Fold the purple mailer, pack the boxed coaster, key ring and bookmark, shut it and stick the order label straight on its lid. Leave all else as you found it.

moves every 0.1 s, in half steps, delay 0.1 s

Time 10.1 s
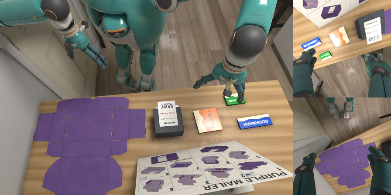C563 R432636362501600500595499467126t500425646i512574647m488574647e363595385 L553640324501600500405500532126t500575645i512426647m488426647e572563394

hold
B499502501
B495506503
B489512506
B484519510
B480524513
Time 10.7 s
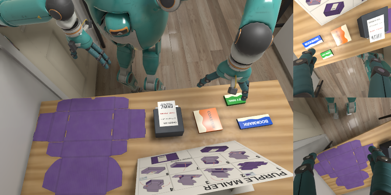C563 R437636363501600500595499469126t500425646i512574647m488574647e366595385 L558640327501600500405501531126t500575645i512426647m488426647e576563397

B476528515
B473531516
B472534517
B471534518
B471534518
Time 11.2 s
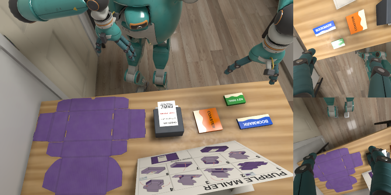C563 R463636371501600500597499474126t500425646i512574647m488574647e389595388 L586640342501600500403501525126t500575645i512426647m488426647e598563411

B473532517
B475529516
B478526514
B482521511
B487516508
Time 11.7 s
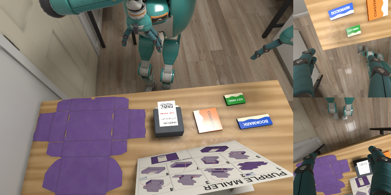C563 R488636379501600500598499480126t500425646i512574647m488574647e414595392 L613640358500600500402500519126t500575645i512426647m488426647e621563428

B491510505
hold
hold
hold
hold
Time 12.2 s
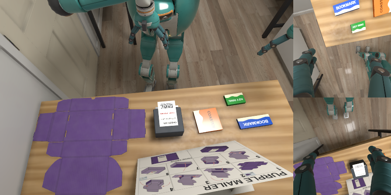C563 R493636381501600500598499481126t500425646i512574647m488574647e421595393 L618640361500600500402500518126t500575645i512426647m488426647e627563433

hold
hold
hold
hold
R500502500 L500502500
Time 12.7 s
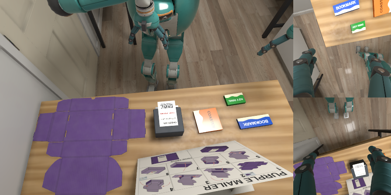C563 R493636381501600500598499481126t500425646i512574647m488574647e421595393 L618640361501600500402501518126t500575645i512426647m488426647e627563433

R500516498502500500500e503532490 L500516500502500500500e505518495
R500536498e505568477 L500536498e503536492
R500552498504500499500e506586471 L500552498504500499500e497544492
R500550500e507582473 L500548498e494542497
R500542502498500500500e507570477 L500542500498500500500e492538503
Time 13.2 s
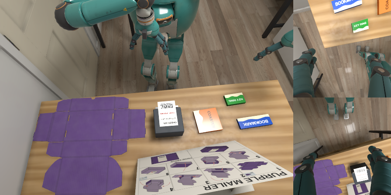C563 R493644381501600502598499481126t500425646i512574647m488574647e421607390 L618647361501600502402500518126t500575645i512426647m488426647e627570431

R500536502e510562481 L502536502e493536507
R502526502496500501500e510552483 L500528502498500500500e493534509
Re510534487 L500512502498500500500e493528511
R500500500
L500496500
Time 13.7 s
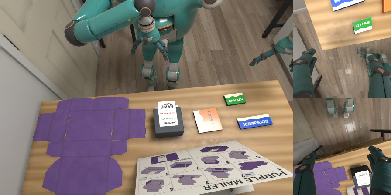C563 R493652381501600500598499482126t500425646i512574647m488574647e423623384 L618656361501600500402501518126t500575645i512426647m488426647e625579433

R500500500
hold
hold
R477510481498498500500e475490509
R443520449498494500500e433464529
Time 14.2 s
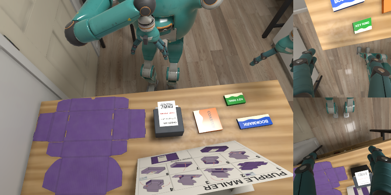C563 R493652381501600500598499482126t500425646i512574647m488574647e424623384 L618656361501600500402501518126t500575645i512426647m488426647e625580433

R418528428498494500500e415446543
R411528423496494501500e423460544
R411530423496492501500e442496534
R414528424496492501500e455514526
R414532424496492502500e464518521
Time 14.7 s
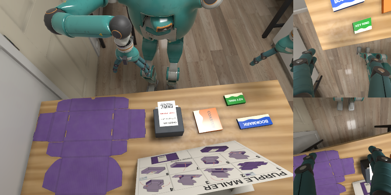C563 R471660361501600497599499488126t500425646i512574647m488574647e405615393 L618656361501600500402501518126t500575645i512426647m488426647e625579433

R414530424496492502500
R416528424496492501500
R416528424496492501500
R414530424496494501500
R416530424496494502500
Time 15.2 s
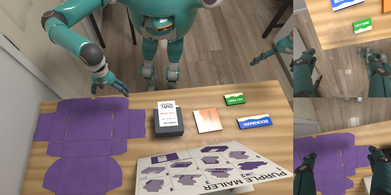C563 R447667339501600494600499495126t500425646i512574647m488574647e398621398 L618656361501600500402501518126t500575645i512426647m488426647e625580433

R416530424496492502500
R418530424496492501500
R427546431496494501500
R448576442
R466590458
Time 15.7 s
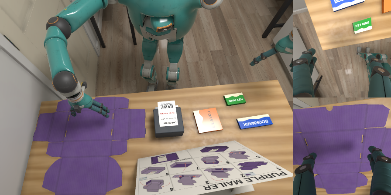C563 R425678320501600492600500501126t500425646i512574647m488574647e401626395 L618656361501600500402501518126t500575645i512426647m488426647e625580433

R483582474
R494556489
R499524496
hold
R502502500
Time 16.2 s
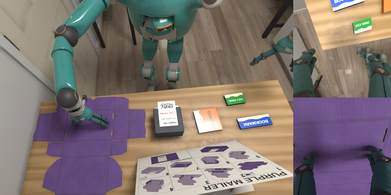C563 R422693315500600491600500501126t500425646i512574646m488574647e405634393 L618656361501600500402501518126t500575645i512426647m488426647e625580433

hold
hold
L493504495497498504500
L482508486493496509500
L471512478492492513500
L460514471490488519500
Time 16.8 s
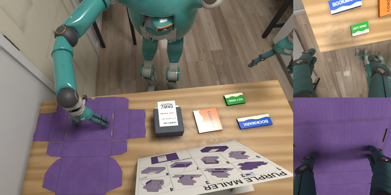C563 R422693315501600491600500501126t500425646i512574647m488574647e405634393 L615657359496600497401497516126t500575645i512426647m488426647e626580433

L447516463487486526500
L436516454484484532500
L425512447485480538500e524538483
L412504443486474544500e525544479
L401496438486470550500e521544475
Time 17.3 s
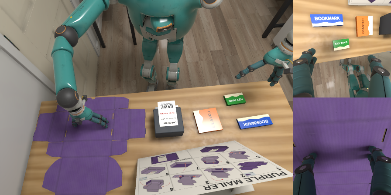C563 R422693315501600491600500501126t500425646i512574647m488574647e405634393 L597660347470594482405469502126t500575645i512426647m488426647e630587429

L395488435487468556500e518544469
L388478432492466562500e517550463
L386466432499462567500e513552458
L385456434503462572500
L387446434510460577500
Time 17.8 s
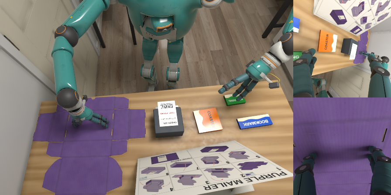C563 R422693315501600491600500501126t500425646i512574646m488574647e405634393 L567654328434564460440423478126t500575645i512426647m488426647e635601419

L391440436518460580500
L398436441524462580500e490554441
L402436446531464581500e479550434
Ri500499501 L405442450537466580500
L411454455545468579500
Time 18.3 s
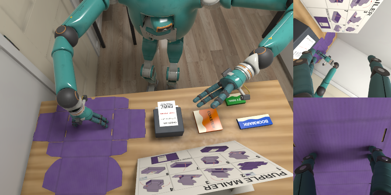C563 R422693315500600491600500501126t500425646i512574646m488574647e405634393 L538637311422518441518415450126t500575645i512426647m488426647e633616403

L414462463548472576500
L416474473554474572500
Ri500499500 L417486481555476565500e441530431
L416498493556476559500e437522436
L418510503557478553500e430516439
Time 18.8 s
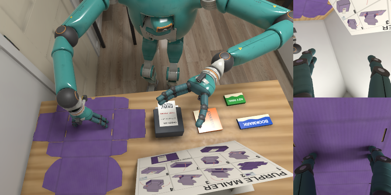C563 R422693315501600491600499501126t500425646i512574647m488574647e405634393 L515629302434501425573478435126t500575645i512426647m488426647e621626384

L419518515557480547500e424510443
L421528526556480539500e421504448
L426532536553480533500e419498454
L431534545550480526500e420494460
L440536552545480518500e421490466
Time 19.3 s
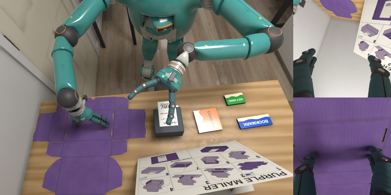C563 R422693315501600491600499501126t500425646i512574647m488574647e405634393 L493636309447518417581539457126t500575645i512426647m488426647e600628369

L449534557540480513500e422490472
L457534558536480510500e424488478
L465530557529480506500e431482483
L473528556525482503500e436482488
L481522553520484499500e442484491
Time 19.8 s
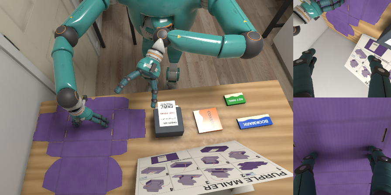C563 R422693315501600491600500501126t500425646i512574647m488574647e405635393 L481645324459541418581558489126t500575645i512426647m488426647e580625361

L486520548516486498500e449488495
L489514542512486496500e453486496
L494510533510488497500e462486499
Ri500498500 L497510527508492497500e472492500
L498504518504494499500
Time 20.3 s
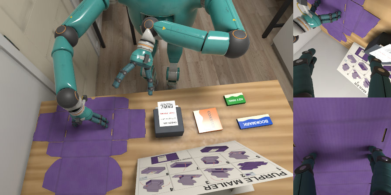C563 R422693315501600491600499501126t500425646i512574646m488574647e405634393 L478650336471551419582557506126t500575645i512426647m488426647e567622360

L500504512502496500500
Ri500498501
hold
L500500500
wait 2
R500506500
R500512500i500498501
R500514500
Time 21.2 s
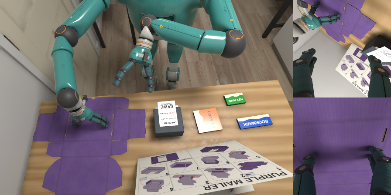C563 R422693314501600491600500501126t500425645i512574646m488574647e405635393 L478650338473552419582556509126t500575645i512426647m488426647e564621360

R500514500i500498502
hold
Ri500497502
R502514512
R502516534501498504500
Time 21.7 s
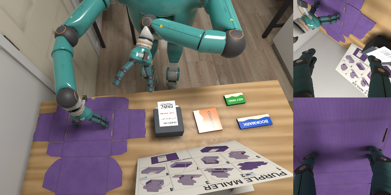C563 R422693314501600491600499501126t500425645i512575647m488574647e405635393 L478650339473552419582556509126t500575645i512426647m488426647e564621360

R503516552
R502516558i500495502
R502516558502496502500t500502501i500494502
R503518556i500493502
R505518556502496504500i500492502
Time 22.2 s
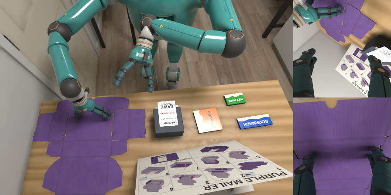C563 R423694326501599490600499502126t500423645i512577646m488574647e394635401 L478650339473552419582556509126t500575645i512426647m488426647e564621360

R505518558t500504501
R508518560i500491503
R509520557502496502500t500504502i500490504
R513518557t500505502
R519520556504496503500t500505503i500489505
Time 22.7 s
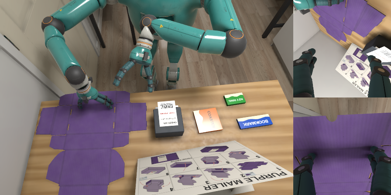C563 R425694339502599489600499504126t500423644i512577645m488574646e385635410 L478650339472552419582556509126t500575645i512426647m488426647e564621360

R516520542504496503500t500506503i500489505
R507520523t500506503i500488505
Rt500507503i500488505
Ri500487504m500499500
hold
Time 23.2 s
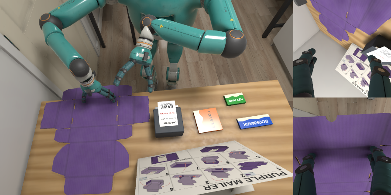C563 R427694346502599490600499505126t500423645i512576646m488574646e382634413 L478650338473552419582556509126t500575645i512426647m488426647e564621360

Rt500508502i500487504
Rt500508503i500486505
Rt500509503
R499518508
R499516508i500485505m500500501
Rt500509503
R500516518i500485505
R501516536502496504500i500484505
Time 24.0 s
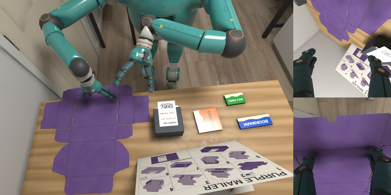C563 R427693347502600490600499505126t500425645i512575646m488574647e382634413 L478650339473552419582556509126t500575645i512426647m488426647e564621360

R498516551
R499518555502496504500t500504502m500500499
R498518551i500487504
R498516551502496502500t500503502i500489504
R499514538t500502501
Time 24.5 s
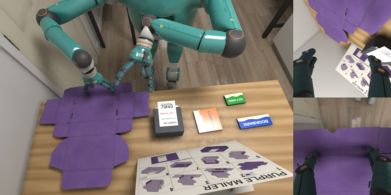C563 R428694359501600491600500507124t500429647i512566649m488575646e378633419 L478650338473552419582556509126t500575645i512426647m488426647e564621360

R500506516t500499500i500502500
R501504504i500506498
Rt500498499i500508497m500499501
Rt500497499i500509497
Rt500497498i500507497
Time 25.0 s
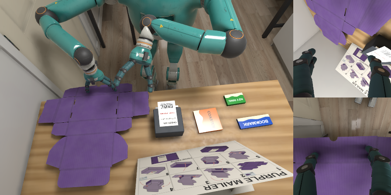C563 R427695362501600491600500508126t500429647i512568649m488574646e376633422 L478650338473552419582556509126t500575645i512426647m488426647e564621360

Rt500497498
Rt500497498
hold
Rt500498499
hold
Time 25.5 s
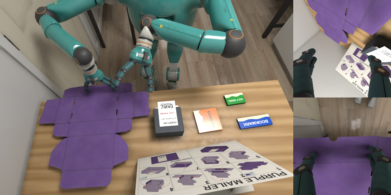C563 R427695362501600491600499508126t500425645i512574646m488575646e376633423 L478650338473552419582556509126t500575645i512426647m488426647e564621360

R500508500
R500512500
R502512500t500500501m500498501
Rt500501501
R500506500
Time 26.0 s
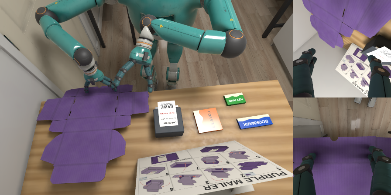C563 R428696362502600491600499508126t500424645i512574646m488575646e376633423 L478650338473552419582556509126t500575645i512426647m488426647e564621360

R500508500
R501508510m500496501
R504508528m500495502
R503508538500498502500m500495502
R503508540
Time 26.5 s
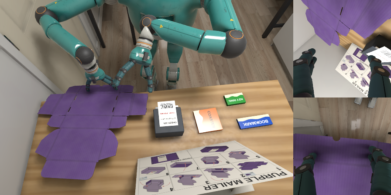C563 R428697366501600491600499508126t500425646i512574646m488575646e375633424 L478650338473552419582556509126t500575645i512426647m488426647e564621360

R504506528
R502504512m500497501
hold
hold
R500490500m500499500 L499502496506502499500t500498500i500502500m500502500
